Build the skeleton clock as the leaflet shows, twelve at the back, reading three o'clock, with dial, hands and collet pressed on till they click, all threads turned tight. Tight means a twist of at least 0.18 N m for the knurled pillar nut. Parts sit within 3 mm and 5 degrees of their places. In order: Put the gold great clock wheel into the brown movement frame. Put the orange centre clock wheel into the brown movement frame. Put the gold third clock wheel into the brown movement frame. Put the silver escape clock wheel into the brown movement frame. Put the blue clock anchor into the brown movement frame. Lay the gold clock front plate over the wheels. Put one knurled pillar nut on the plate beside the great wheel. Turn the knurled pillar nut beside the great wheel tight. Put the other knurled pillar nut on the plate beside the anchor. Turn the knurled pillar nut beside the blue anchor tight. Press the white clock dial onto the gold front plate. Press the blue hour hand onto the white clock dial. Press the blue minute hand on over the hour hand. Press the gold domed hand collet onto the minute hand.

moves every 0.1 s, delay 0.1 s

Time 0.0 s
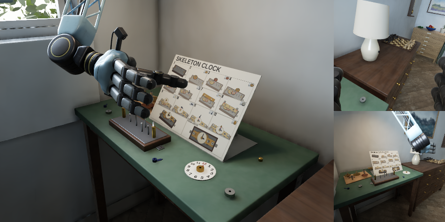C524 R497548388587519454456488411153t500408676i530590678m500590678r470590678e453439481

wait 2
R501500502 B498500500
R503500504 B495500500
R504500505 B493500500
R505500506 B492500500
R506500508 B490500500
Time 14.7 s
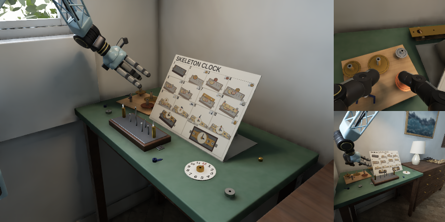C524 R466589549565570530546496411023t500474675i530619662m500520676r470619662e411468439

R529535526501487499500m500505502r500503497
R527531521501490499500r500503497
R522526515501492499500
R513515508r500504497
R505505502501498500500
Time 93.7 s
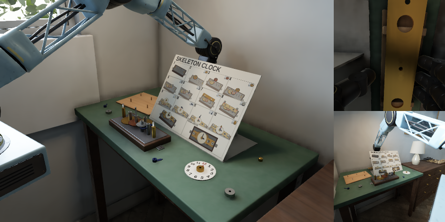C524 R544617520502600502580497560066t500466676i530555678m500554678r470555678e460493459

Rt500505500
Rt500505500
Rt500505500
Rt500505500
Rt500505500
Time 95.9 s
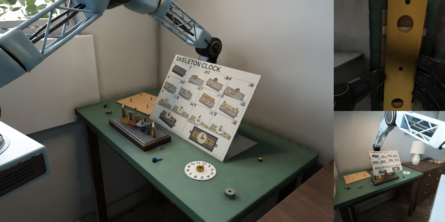C524 R544617520502600502580498560047t500483675i530552678m500552678r470552678e460493459

R500491500
R500490500
R500488500
R500485500
R500483500
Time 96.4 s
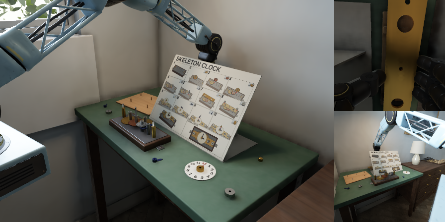C524 R544611520502600502580498560047t500483675i530552678m500552678r470552678e459491458

R500486500
hold
R500497500
Rt500517493
hold
R500492499500500500500
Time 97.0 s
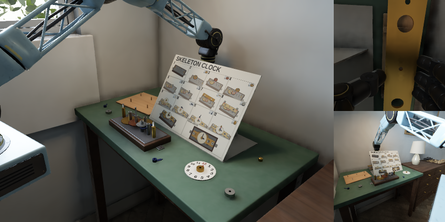C524 R544608520502600502580498560047t500483675i530552678m500552678r470552678e458489457

R499482499499500501500
R498473499
R498470499499500501500
R497470500499500502500
R495471504499500502500
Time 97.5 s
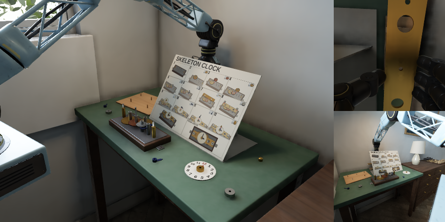C524 R543597520500600500580500560047t500482675i530552678m500552678r470552678e457485455

R489477513
R480488523
R475497531
R474499533
R475499532
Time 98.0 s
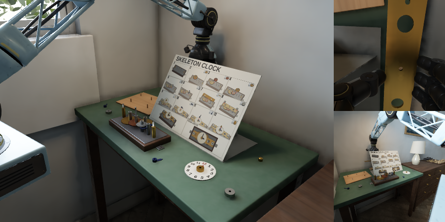C524 R534590531499600499580502560047t500482675i530552678m500552678r470552678e451485460

R475498532
R474498532
R475498532
R472498532
R467496532
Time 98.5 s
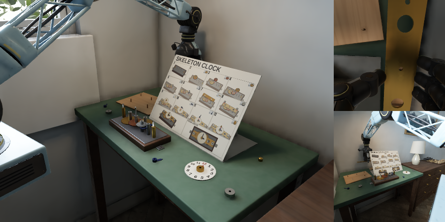C524 R521590548499600499580502560047t500482675i530552678m500552678r470552678e445490467

R461494532501499499500e476501515
R457493529
R452493521501500499500
R450492508501500499500
R449491494
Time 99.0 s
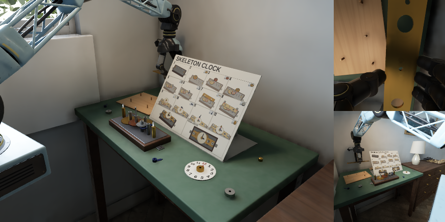C524 R498588562500600500579500561047t500482675i530552678m500552678r470552678e430485472

R451493480
R455494471501500500500
R457494467
R458495465500500500500
R461496462
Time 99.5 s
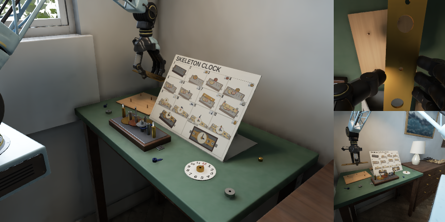C524 R473585550501600501579499561047t500482675i530552678m500552678r470552678e414464459

R468496457500500500500
R476497452
R487499449t500516494r500490499
R498500448499499500500
R509502448
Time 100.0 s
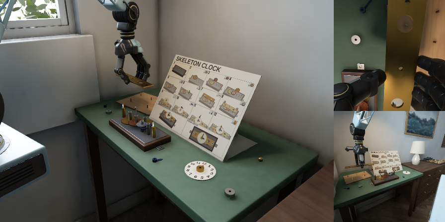C524 R460585525501600502579498561047t500482675i530552678m500552678r470552678e407449441

R517503449500500500500
R522503450
R523503450
R523503451
R523503453
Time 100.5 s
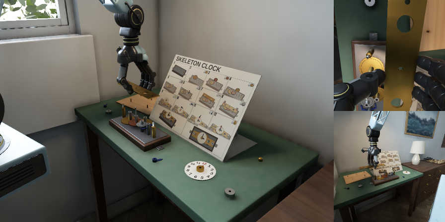C524 R470587498502600502579497561047t500482676i530552678m500552678r470552678e411443428

R521503458
R517502466
R511501477500499500500
R504500490
hold
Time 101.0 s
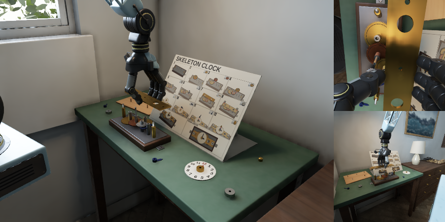C524 R479589480501600502578498562047t500482676i530552678m500552678r470552678e414441422

hold
hold
R492501493
R483503488499501500500
R479504485
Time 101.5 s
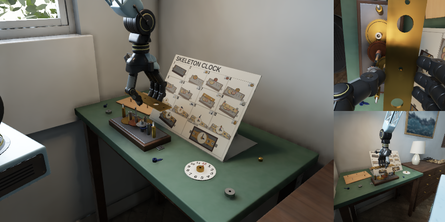C524 R476590478501600502579498562047t500482676i530552678m500552678r470552678e413440420

R482505486499500500500
R489507491e495499500
R495506497e498502505
R498506499
R500505499
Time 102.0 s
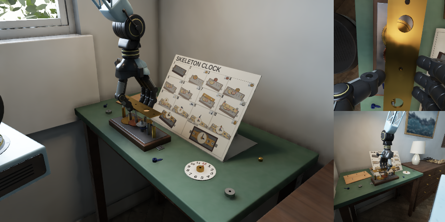C524 R470593473501600500579499562047t500482676i530552678m500552678r470552678e410439420

R501505500
R500505501
R500506500
R500506500
R501507500
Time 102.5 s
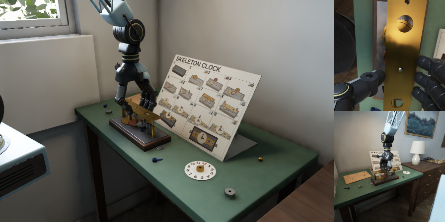C524 R470597473501600500579499562047t500482676i530552678m500552678r470552678e412440423

R500507500
R500507500
R500507500
R500507500
R500506500
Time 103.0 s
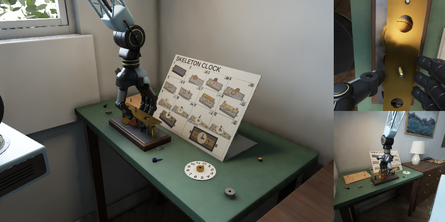C524 R470601473501600500579499562047t500482676i530552678m500552678r470552678e414442426

R500503500
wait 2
R500500500t500513496i500493500m500493500r500493500
Rt500504499i500498500m500498500r500498500
Rt500499500i500501500m500501500r500501500
hold
Ri500501500m500501500r500501500
Rt500500499i500501500m500501500r500501500
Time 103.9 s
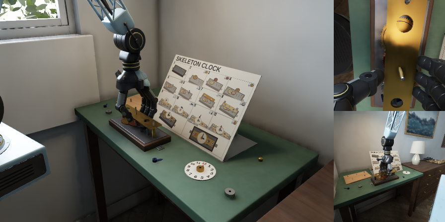C524 R470603473501600501579499562051t500480676i530553678m500553678r470553678e414442426

Rt500497499i500503500m500503500r500503500
Rt500491499i500506500m500506500r500506500
Rt500483499i500509500m500509500r500509500
Rt500480500i500511500m500511500r500511500
Rt500478500i500511500m500511500r500511500
Rt500478500i500511500m500511500r500511500
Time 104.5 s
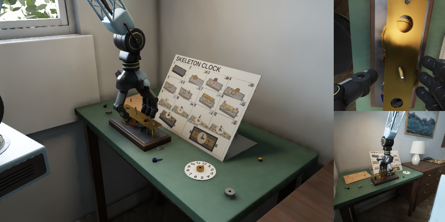C524 R470603473501600501579499562079t500463675i530564678m500564678r470564678e414442426

Rt500479500i500511500m500511500r500511500
Ri500507500m500507500r500506500
R500499500i500502500m500502500r500502500
R500493500t500496500i500499500m500499500r500499500
R500485500i500498500m500498500r500498500
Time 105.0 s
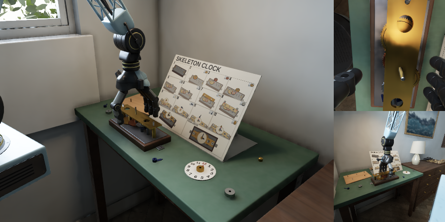C524 R470603473501600500579499562112t500440676i530576678m500576678r470575678e414442425

R500478500i500497500m500497500r500497500
R500475500i500497500r500497500
R501477500i500497500m500497500r500497500
R501481499i500497500m500497500r500497500
R500489500i500497500m500497500r500497500
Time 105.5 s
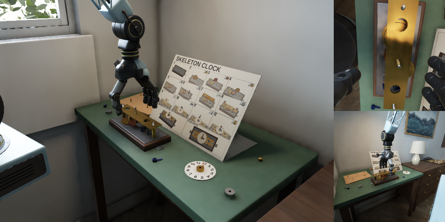C524 R470591473501600501579498562110t500439676i530572678m500572678r470571678e409438418

Ri500497500m500497500r500497500
Ri500497500m500497500r500497500
R500500500i500497500m500497500r500497500
Ri500497500m500497500r500497500
Rt500499500i500499500r500499500
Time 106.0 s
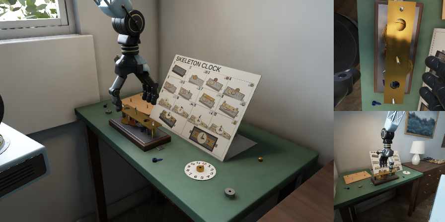C524 R470589473501600501579499562105t500438676i530567678m500567678r470566678e409438417

Rt500493502i500510500m500503501r500511500
Rt500487503i500529495m500513501r500532495
Rt500479502i500543488m500520500r500546486
Rt500477499i500539484m500518499r500540482
Ri500526486r500524486
hold
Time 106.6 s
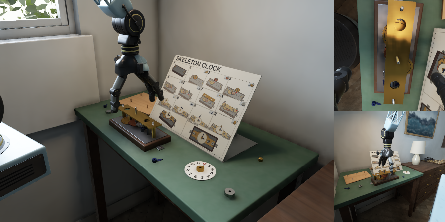C524 R470589473501600501579499562151t500414678i530613666m500588678r470615664e409438417

Rt500495498i500507494m500501500r500505497
Rt500497499i500505496r500504497
R499500502500499500500t500501499m500497500r500503497
R494499507500495500500t500505500m500494500r500502498
R489499512500490501500t500509500m500491500
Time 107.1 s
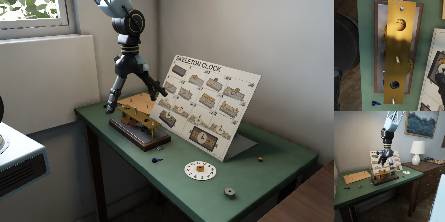C524 R469589474501600501578499563153t500409676i530625657m500588678r470624658e409438417

R486498515500486500500t500510500m500490500
R486498516500484500500t500510500m500490500
R485498517500483500500t500508500m500490500
R485498518500482501500t500507499m500490499
R485498518500481501500t500506499m500489499
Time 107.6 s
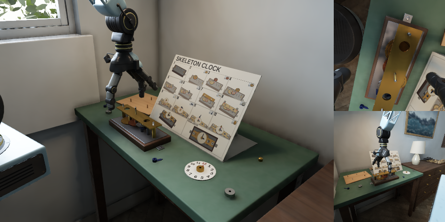C524 R461588482501600500557499582126t500423677i530625657m500572678r470625656e408438419

R485498517500481500500t500506500m500489500
R486498516500482500500t500507500m500489500
R486498516500482500500t500508500m500489501
R487498516500482500500t500509500m500489500
R486498515500481501500t500509500m500489499
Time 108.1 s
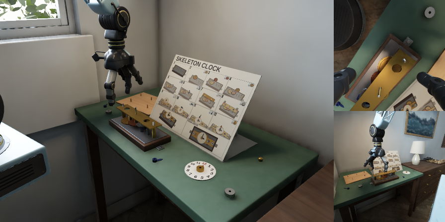C524 R454587491501600500525500597099t500433676i530625657m500555678r470625656e407439421

R487499515500481501500t500509500m500489493
R488500515501482500500t500509500m500489489
R487501516501482500500t500509500m500490485
R487502515500481500500t500509500m500490489
R488504515500481501500t500509497m500490494
